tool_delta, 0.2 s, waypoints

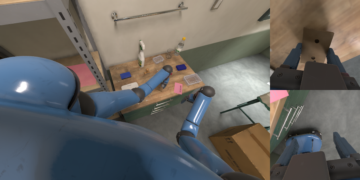R 449 718 264, 0 100 0, 90 0 -43, 94. L 245 743 465, 0 100 0, 90 0 -44, 67. Camera 788, 0 87 49, 100 0 0

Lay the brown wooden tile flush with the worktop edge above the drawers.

R500500500 L483527501500500535494
